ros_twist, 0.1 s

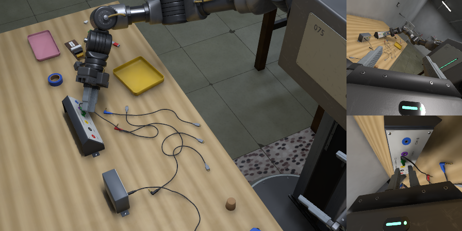R 643 -428 74, 49 61 -62, -63 -25 -74, 22. L 345 233 343, 20 -98 -7, -88 -21 43, 110. Camera 854 529 1111, -31 -58 -75, -88 47 0

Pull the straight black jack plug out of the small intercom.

right_twist: {linear: {x: -0.055, y: 0.156, z: 0.037}, angular: {x: -0.26, y: -0.28, z: 0.09}}
right_gripper: {position: 0.022}
left_twist: {linear: {x: 0.000, y: 0.000, z: 0.000}, angular: {x: 0.00, y: 0.00, z: 0.00}}
left_gripper: {position: 0.110}
